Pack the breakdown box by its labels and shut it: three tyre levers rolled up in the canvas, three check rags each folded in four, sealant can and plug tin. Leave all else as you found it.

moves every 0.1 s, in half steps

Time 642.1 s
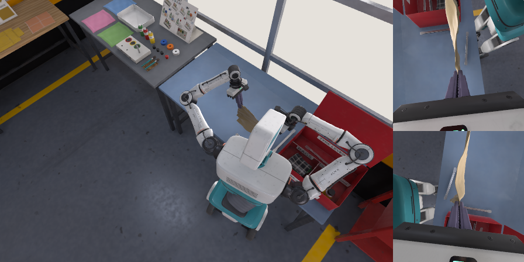C561 R593809410482597518572500569002e660745346 L548809456519597482428501430002e471778452

R477508483 L475508485
R486506488 L482506489
R492502494
L498500498
hold
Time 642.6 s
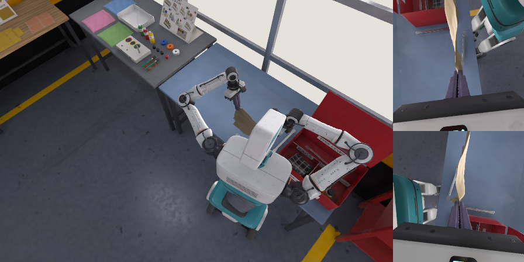C561 R590810408482597518572500569002e659745347 L545810454518597481428500431002e468779451

hold
hold
hold
hold
hold
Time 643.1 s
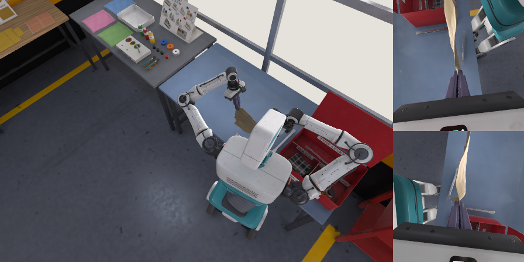C561 R590810408482597518572500570002e659745347 L545810454518597481428500431002e468779451

hold
hold
hold
hold
R504510504 L504510506
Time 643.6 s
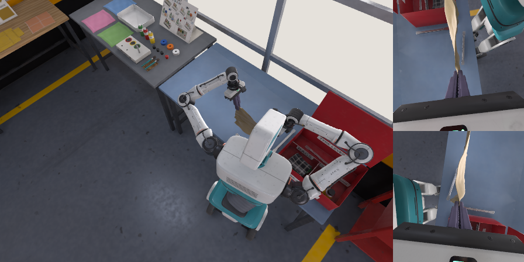C561 R590810408482597518572500569002e659745347 L545810454518597481428500431002e468779451

R508518510 L506518512
R515526518 L513526518
R519532521 L517532523
R521534521 L521534525
R523534523 L521534523
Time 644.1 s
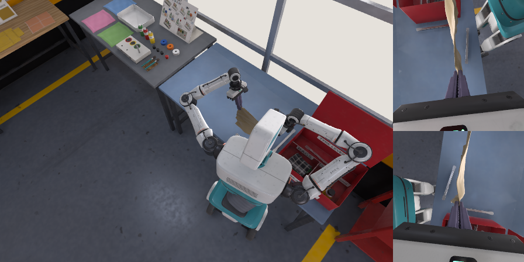C561 R594819413482597518572500570002e661749349 L550819460518597481428499431002e470781453

R523532523 L521534521
R523532521 L523532523
R523530521 L525532523
R525532523e506514506 L525532523e516502507
R523532523e504512506 L523532523
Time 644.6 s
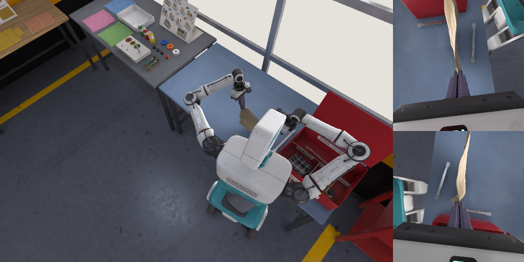C561 R601828419482597518572500570002e663754351 L556828466517597481428499431002e476784455

R523532523 L523530523
R523532523 L521534521
R523534521 L523534521
R523534521 L523534523
R523532521 L523532521502500500500
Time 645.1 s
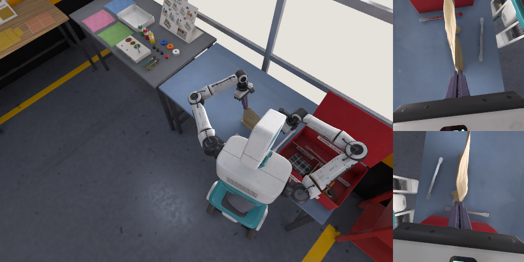C561 R607836425482597518572500570002e664760354 L562836471517597480428499431002e482787457

R523532521 L523532521
R521534521 L523532521
R521534523 L521534523
R523534523 L523534521
R523532521 L523534521
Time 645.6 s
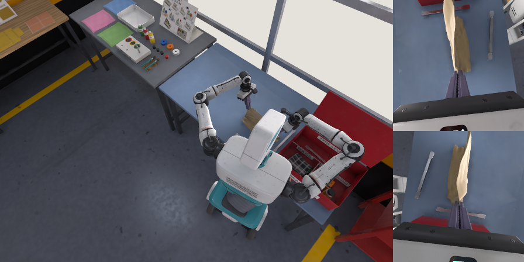C561 R613845431482597518572500570002e665766357 L568845477518597481428499431002e489790459

R523532521 L523534521
R521530519 L521530521
R519526517 L517526519
R514522514 L514522514
R510516510502500500500 L510516510
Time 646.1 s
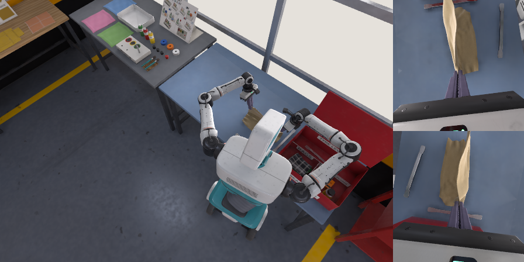C561 R618854436482597518572500570002e665771359 L574854483518597481428500431002e495793459

R506508506 L506508506
R502502502
hold
hold
hold
R500498500 L498496498
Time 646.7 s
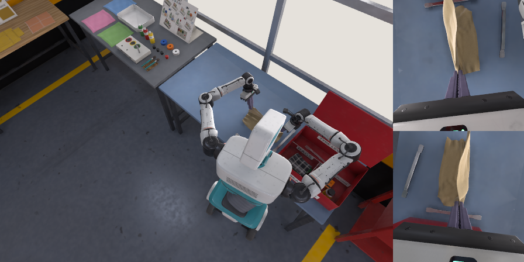C561 R619854437482597519572500569002e665772359 L574854483518597481428500431002e496794459

R494488494 L494488494e492488500
R488474488 L488476488
R479462481e498470490 L479462481
R475454475 L475452475
R473450473 L473448475
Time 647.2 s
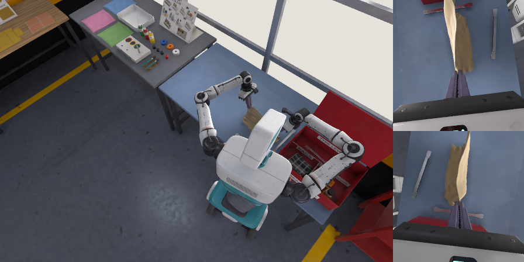C561 R614845432482597519572499569002e665766357 L569845478518597482428500431002e490790459

R473450473 L473450473
R473448475 L473450473
R473450473 L473450473
R471450473 L473450475
R471452473 L473452473
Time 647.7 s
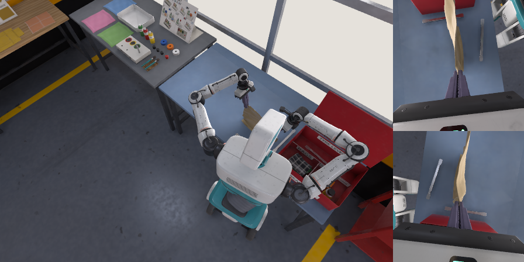C561 R606831425482597519572499569002e664759353 L562831471518597482428500431002e482785457

R473452473 L471452471498500500500
R471452471 L471452471
R469454471e488468488 L471452471e476478489
R469456471 L469456469
R465462465 L465464465
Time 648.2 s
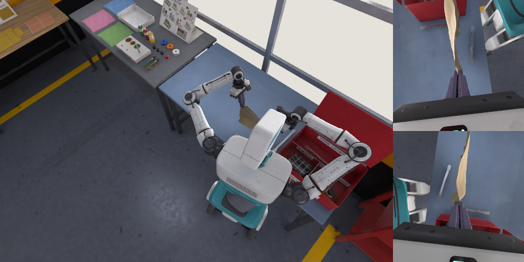C561 R598818417482597519572499569002e662751350 L553818463518597482428500430002e475781454

R461470463 L463470463
R463480463 L463480463
R465488465 L465488465
R471494473 L471492473
R477496481 L479494479
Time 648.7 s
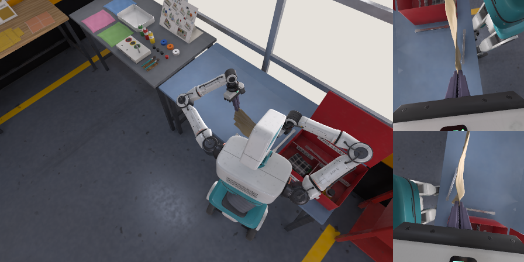C561 R589814408482597519572499569002e659746348 L544814454518597482428500430002e466780450

R488498488 L490498488
hold
hold
hold
hold
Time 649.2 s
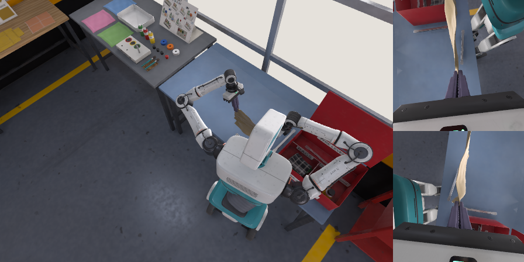C561 R588814407482597519572500569002e659745348 L543814453518597481428500430002e465781450

hold
hold
hold
hold
hold
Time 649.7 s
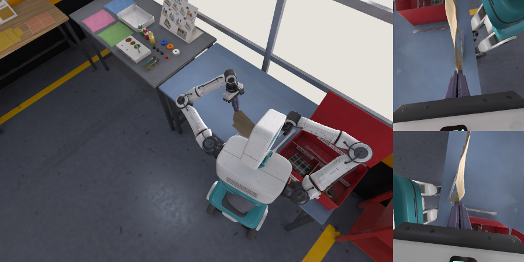C561 R588814407482597519572500569002e659745348 L543814453518597481428500430002e465781450

hold
hold
hold
hold
hold
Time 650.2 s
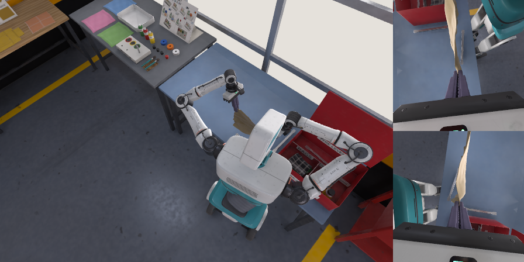C561 R588814407482597519572500569002e659745348 L543814453518597481428500430002e465781450

hold
hold
hold
hold
hold
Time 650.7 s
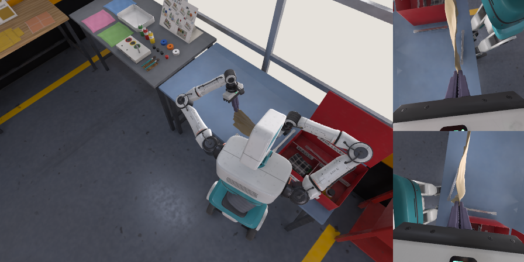C561 R588814407482597519572500569002e659745348 L543814453518597481428500430002e465781450

hold
hold
hold
hold
hold
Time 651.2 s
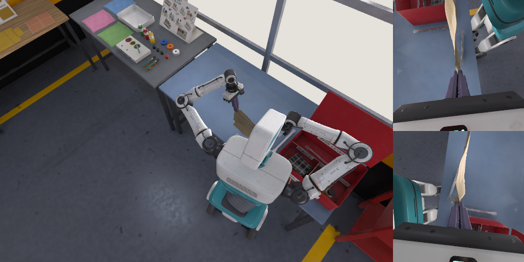C561 R588814407482597519572500569002e659745348 L543814453518597481428500430002e465781450

hold
hold
hold
hold
hold
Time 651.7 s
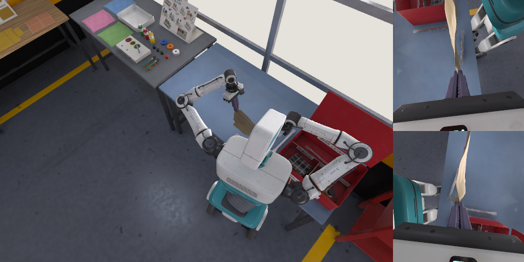C561 R588814407482597519572500569002e659745348 L543814453518597481428500430002e465781450

hold
hold
hold
hold
hold
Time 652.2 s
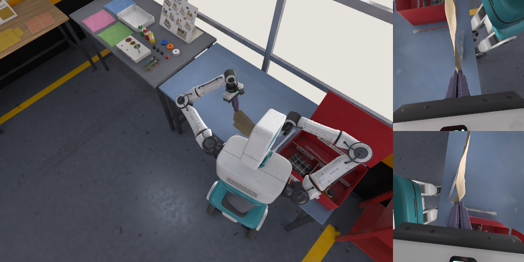C561 R588814407482597519572500569002e659745348 L543814453518597481428500430002e465781450

hold
hold
R502508502 L500508502
R502516504 L502516502
R504524504e500504504 L504524504
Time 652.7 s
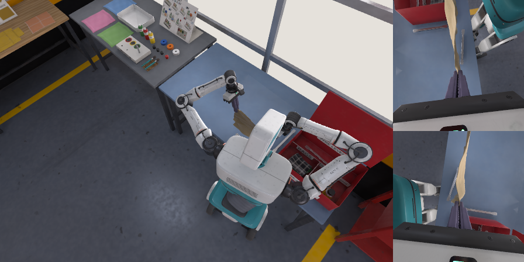C561 R588816407482597519572500569002e659746348 L544816454518597481428500430002e465781450

R506530504e502506504 L506528506
R506532506e504510506 L506532506
R506532508 L506532508
R508530508 L506532508
R508530508 L508530508
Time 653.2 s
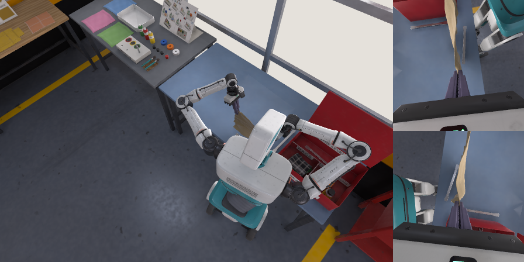C561 R590825409482597519572500570002e660749350 L545825455518597481428500430002e464784450

R510530510 L510530510
R512528512 L512530512
R512526514 L512528514
R514526514 L512526514
R514528514 L514526514e512500506
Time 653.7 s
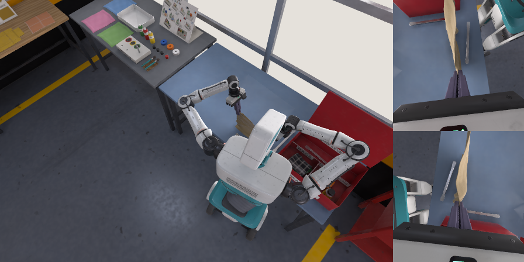C561 R594833413482597519572500570002e662753352 L549833459518597481428500431002e466787451

R514526514 L514526514
R512524512 L514522514
R512520512 L512520512
R510516510 L510518510
R508512508 L506514506
